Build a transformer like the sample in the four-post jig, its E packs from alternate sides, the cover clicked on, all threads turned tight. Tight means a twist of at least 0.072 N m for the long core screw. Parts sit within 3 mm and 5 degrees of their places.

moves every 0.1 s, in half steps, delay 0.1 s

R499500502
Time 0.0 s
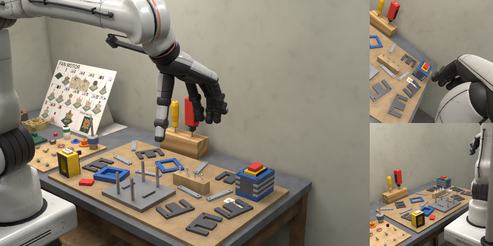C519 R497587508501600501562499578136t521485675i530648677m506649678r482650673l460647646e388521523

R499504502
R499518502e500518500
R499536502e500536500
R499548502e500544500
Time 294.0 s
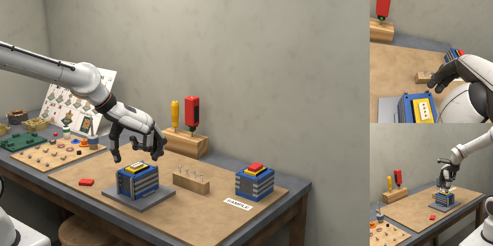C519 R460635574497599512598501521093t521510677i533625678m509625678r486557594l470555585e352538498

R499500504484538499500
R501500506481546500500
R501502506476556504500
R503502507472564506500
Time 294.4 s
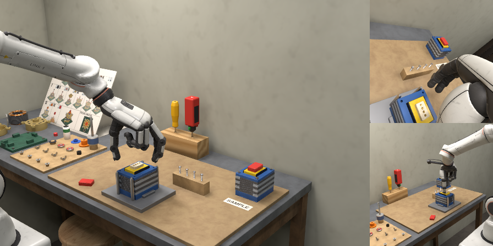C519 R460635574499600499599501483096t521508677i534625678m509625678r486557594l470555584e363536504

R506514506472566510500
R504530505472566513500
R503538502477556514500
R502532501485536512500
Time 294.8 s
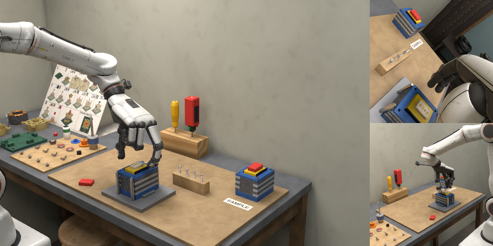C519 R460640575487598483580500440096t521508677i534625678m509625678r486557594l470555584e380538525

R499520497493518507500
hold
R497502498
R498500499
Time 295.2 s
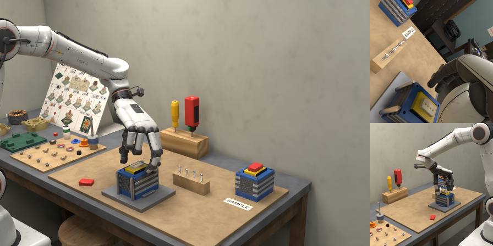C519 R460642575483597482575500434096t521508677i534625678m509625678r486557594l470555584e384540530

hold
R499506497
R499520497
R498530496
R499532497
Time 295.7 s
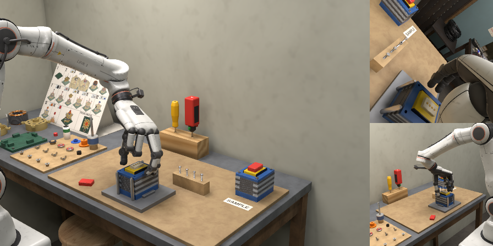C519 R460644575483597481575501434096t521508677i534625678m509625678r486557594l470555584e385540530

R498522499
R498510499
hold
hold
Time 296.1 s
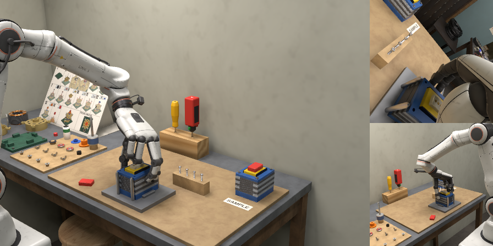C519 R460650575483597481575501434096t521508677i534625678m509625678r486557594l470555584e386541532

Rt500505500i500496500m500494500
Rt500510500i500490500m500489500
Rt500511500i500490500m500488500
Rt500509500i500490500m500495500
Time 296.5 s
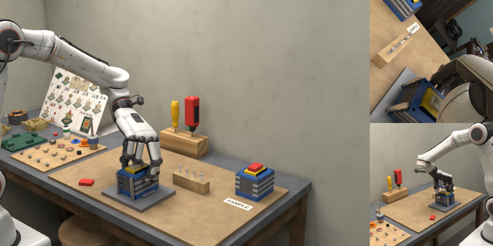C519 R460649575483597481575501434079t522517677i534617678m509616678r486557594l470555584e386541532

Rt500498500i500501500m500501500
Rt500502499i500499499m500498499r500500499
Rt500510499i500496499m500494499r500500496l500501497
Rt501518498i499491499m500490498r500500496l501500496
Rt501518498i499491499m500490498r500500496l501501496
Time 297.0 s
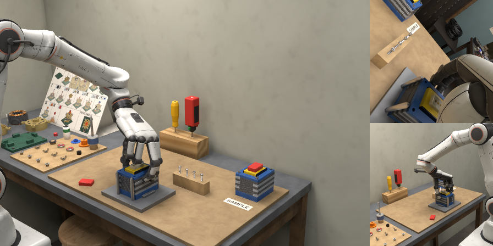C519 R460650575483597481575501434076t522518676i534616678m509615678r486557591l470556582e386541532

Rt501520498i499488499m500488498r500500496l501501496
Rm500487498r500501496
Rr500501496l500501497
Rr500501496l500501497
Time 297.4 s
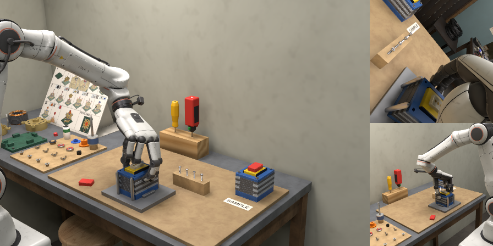C519 R460650575483597481575501434075t522519676i533615678m509614678r486557586l470557578e386541532

hold
Rr500501496l500501497
hold
hold
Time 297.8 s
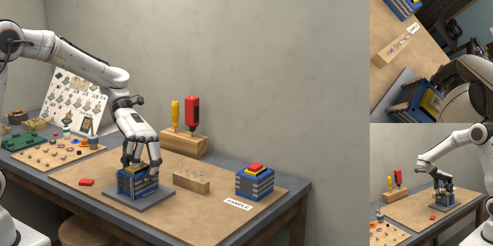C519 R460650575483597482575501434074t522519677i533614678m509614678r486558582l469558574e386541532

Rr499502498l500501499
Rt500510499i500495500m500494499r500501499
Rt500501500i500500501m500499500r500499501l500500501
Rt500499500i500501500m500501500
Rt500499500i500501500m500502500
Rt500498500i500502500m500502500
Rt500498500i500503500m500502500
Rt500495500i500505500m500504500r500499503l501498503
Ri500503500r500499508l500499504
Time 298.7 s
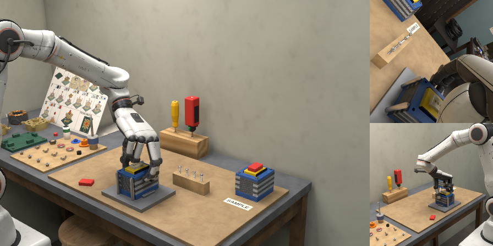C519 R460649575483597481575501434081t522516677i534618678m509617678r486558581l469559574e386541532

Rl500500505
Rr500499505l500500504
R499492497r500500503
R499482497r500500503l500500502
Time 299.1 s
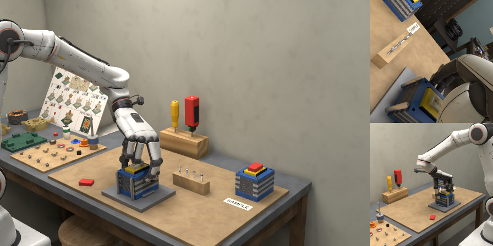C519 R460649575483597481575501434088t522511677i534621678m509621678r486556590l469557580e386541532

R501468498t500501500l500500502
R500458500r500501502
R498458499l501499501
R500468500l501499501
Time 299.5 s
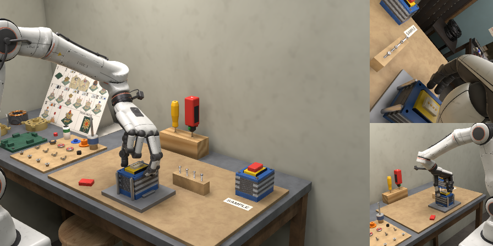C519 R460642575483597482575501434088t522512677i534621678m509621678r486557593l469557582e384540529

R510474499501506498500t500506500i500495500m500494500l501498502
R527470499502514497500t500511500i500489500m500489500
R559472498506528494500t500512500i500488500m500488500
R597486498509546489500t500511500i500488500m500488500
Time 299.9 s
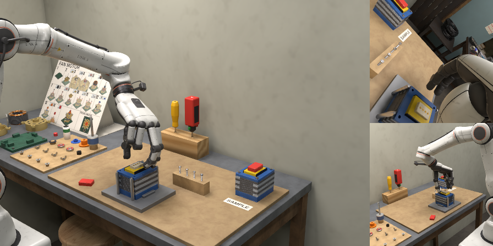C519 R463637575484597483572500431076t522518677i534615678m509615678r486557593l470555584e384540529

R623500499510558485500t500509500i500488500m500488500
R633508501509564482500t499509500i500488500m500488500
R629520500508564481500t499509500i500487500m500488500
R616540502505558482500t500510500i500487500m500488500
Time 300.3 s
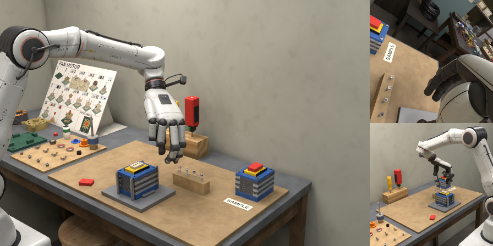C519 R487635576489599496539501408047t522530677i534599678m509599678r486557593l470555584e402549540

R597550501504546483500t500511500i500494500m500494500
R564544501503530488500t500504499i500498499m500498499
R530524498503516492500t501514496i499491497m499492497r499500498l500501498
R510508499t500502500i500498500m500498500r499500501l500500501
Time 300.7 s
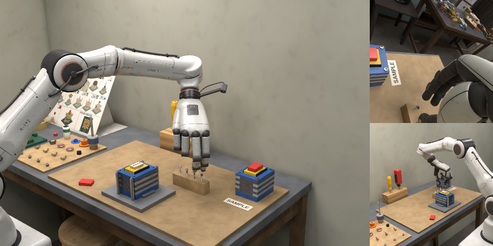C519 R508644577498600501505501400025t521542677i534588678m509588678r486557593l470555584e421565548

Rt500500501m500500501r500500501l500500501
Rt499498502
Rt501514496i499493498m499493497r500500498l501500498
Rt500501500i500501500m500501500r499500500l501500500
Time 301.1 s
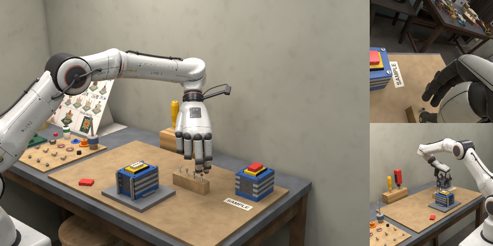C519 R510646577500600502502502400020t521545676i534586678m509586678r486557594l469555585e422566549

R497500501m500502501r500500501
R497512501r500500501l500500501
R499528502
R499534502
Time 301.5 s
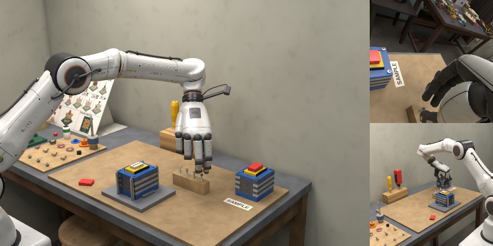C519 R510647577500600502503502400018t521547676i534586678m509586678r486557594l470555585e422566549

R497528501
R497518498
R498512499
hold
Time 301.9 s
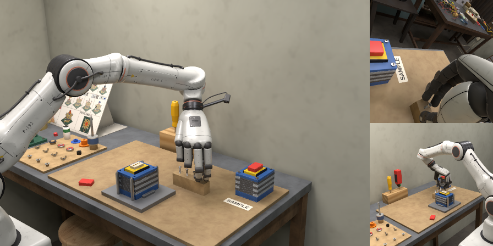C519 R510653578500600501503501400019t521546676i534587678m509586678r486557594l470555585e422568550

R498500499
Rt500501500i500499500m500498500
Rt500504500i500496500m500495500
Ri500496500m500495500
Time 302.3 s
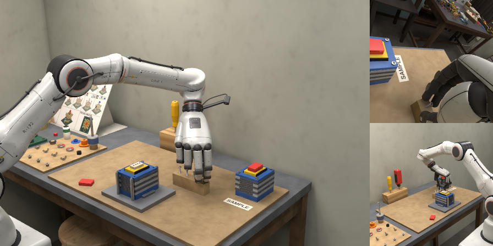C519 R509654578500600502502502400018t521547676i534586678m509585678r486557594l470555585e423568550

Rt500504500i500495500m500495500
Rt500504500i500495500m500495500
Ri500495500m500495500
Rt500504500i500494500m500495500
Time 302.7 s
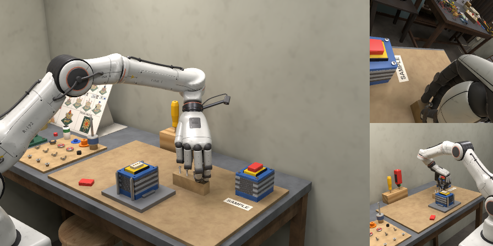C519 R509654578500600501502501400006t522552676i534581678m509578678r486557594l470555585e423568550

Rt500504500i500494500m500496500
Rt500504500i499494499
Rt500504500i499496499
Rt499500500
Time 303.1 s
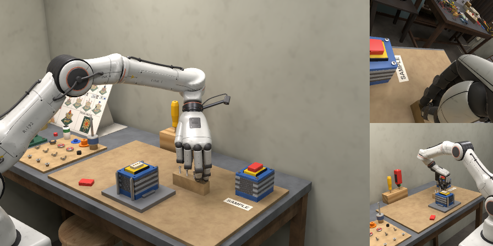C519 R509654578500600501502501400000t522557676i534574678m509573678r486557594l470555585e423568550

Rt500502499i500497499m500498499r500500497l501501498
Rt500502499r500500496l501500496
Rt500503499r500500496l501500496
Rr500500497
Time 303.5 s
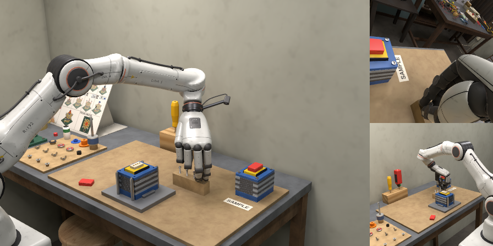C519 R509654578500600502502502400000t522558676i534572678m509573678r486557591l470556582e423568550

Rt500501500i499501500m500501500
Rt500496500i500506500m500506500r500500502l500500502
Rt500492500i501512501m500511500r500500503
Rt500492500i500510500r500500503l500500503
Rr500500503l500500503
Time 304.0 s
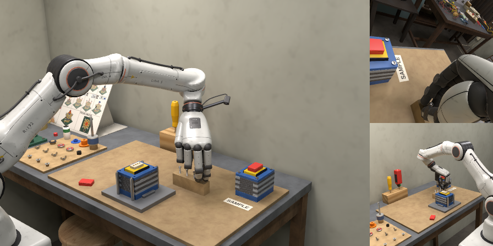C519 R509654578500600502503502400003t521554676i534578678m509579678r486557591l470556582e423568550

Ri500503500m500502500
Ri500501500
hold
hold
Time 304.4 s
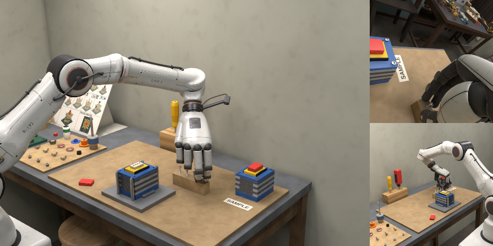C519 R509654578500600502503502400014t522549676i534585678m509584678r486557594l469556585e423568550

R498496499m500499500
Rt500504500i500496500m500495500
hold
Ri500496500m500495500
Rt500503500i500496500m500495500
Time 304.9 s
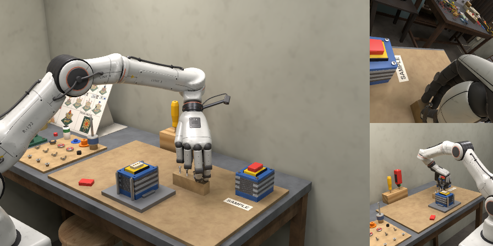C519 R509654578500600502503502400007t522553676i534581678m509580678r486557594l469556585e423568550

Rt500503500i500496500m500495500
Rt500503500i500496500m500496500
Rt500503500i500496500
Rt499503500i500496500
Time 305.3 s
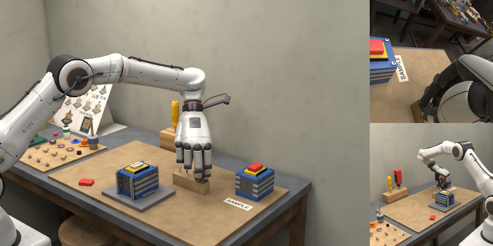C519 R509654578500600502503502400000t522556676i534576678m509574678r486557594l469556585e423568550

Rt499503500
Rt500502499m500498499r500500499l501500499
Rt500503499r500501496l501501497
Rr500500496l501500496
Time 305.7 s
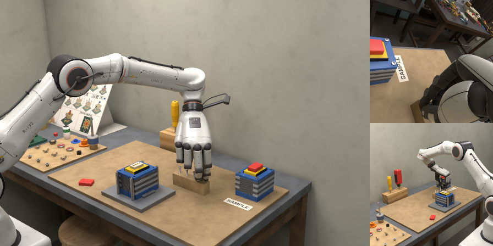C519 R509654578500600502503502400000t521558676i534574678m509573678r486557593l470556584e423568550

Rr500500496l500500496
Rr500501496l500501497
hold
R498496499l500501499
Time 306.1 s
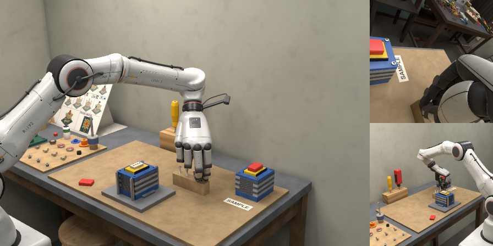C519 R509654578500600502503502400000t521559676i534574678m509573677r486558587l470557579e423568550

hold
Rr499501499
Rl501500499
hold
R499496497
R499488497
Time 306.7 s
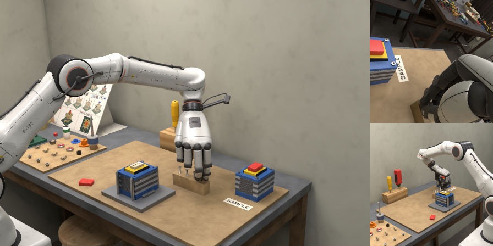C519 R509653578500600502503502400000t521559676i534574678m509573677r486559586l470557578e422568550

R498478499
R498464499
R498458499
R498458499
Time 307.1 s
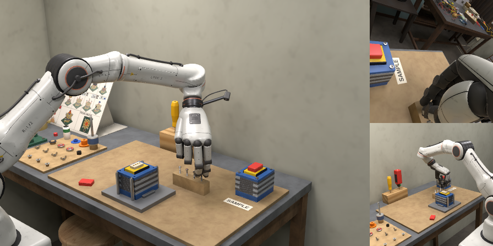C519 R509649578500600502503502400000t521559676i534574678m509573677r486559586l470557578e422567549

R496466499500498500500
R488474500498494499500
R472472499498486499500
R445456500500472500500
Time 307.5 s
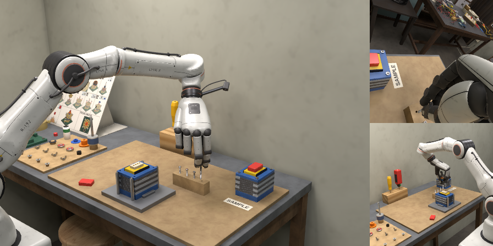C519 R509642578500600501505501400000t521559676i534574678m509573677r486559586l470557578e420564548

R423440500500462500500
R410442499500454500500
R405452500500450500500
R402468500497450501500
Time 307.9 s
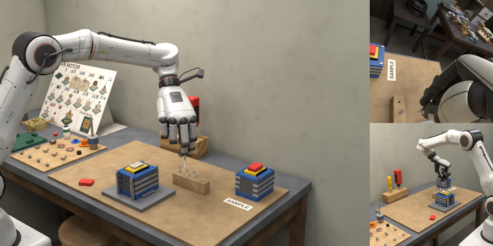C519 R491631578501600502536501407000t521559676i534574678m509573677r486559586l470557578e397545536

R405490500497452501500
R420506498499460502500
R449510498502474501500
R475508498502488501500
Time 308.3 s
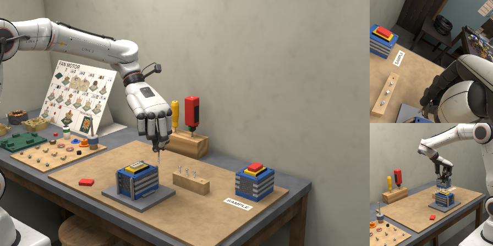C519 R475629578501600501562500422000t521559676i534574678m509573677r486559586l470557578e383539526

hold
R498500499499500502500
hold
hold
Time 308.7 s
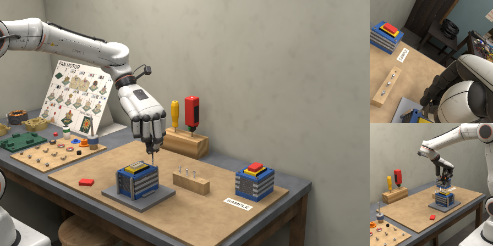C519 R471630577501600501566501425000t521559676i534574678m509573677r486559586l470557578e380538523

R500502500502500497500
R499506502502500494500
hold
R498500499501500498500
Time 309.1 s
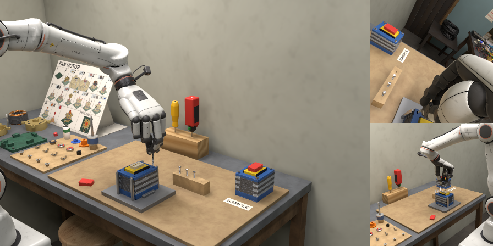C519 R471631578503600502566499425000t521559676i534574678m509573677r486559586l470557578e380538523

hold
hold
R501500498
R501502498
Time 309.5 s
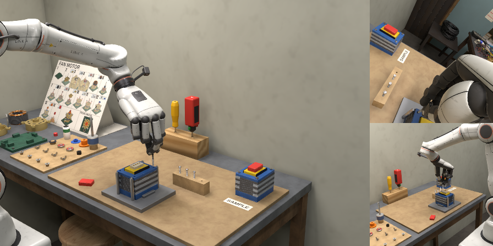C519 R471631578503600502566499425000t521559676i534574678m509573677r486559586l470557578e380538523

R499504497
R499506497
R499508497
R498510499
